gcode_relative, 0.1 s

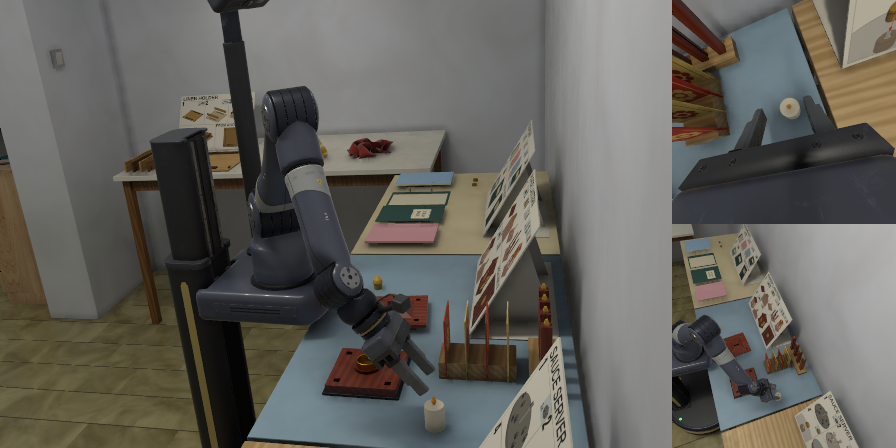R 469 -368 100, 64 0 -77, 0 -100 1, 56. Base. Camera 695 -1394 777, -31 89 -34, 95 30 -10

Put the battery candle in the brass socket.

G91 G1 X6.3 Y-1.3 Z-4.6
